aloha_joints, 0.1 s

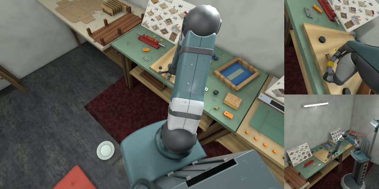R joints 31 42 122 -22 0, 498 -243 3, 0 -1 -100, 86 -51 1, 8, tips 18 29 107, 18 59 108, 6 44 65. Torso joints 695. Base. Camera 0 153 765, 47 -18 -86, -35 -94 0
[0.538, 0.738, 2.130, -0.378, -0.006, 0.09, 0.018, 0.029, 0.107, 0.018, 0.059, 0.108, 0.006, 0.044, 0.065, 0.695, 0.000, 0.000, 0.000]

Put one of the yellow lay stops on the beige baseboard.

[0.537, 0.743, 2.132, -0.386, -0.006, 0.04, 0.017, 0.030, 0.106, 0.019, 0.054, 0.105, 0.006, 0.045, 0.064, 0.695, 0.000, 0.000, 0.000]
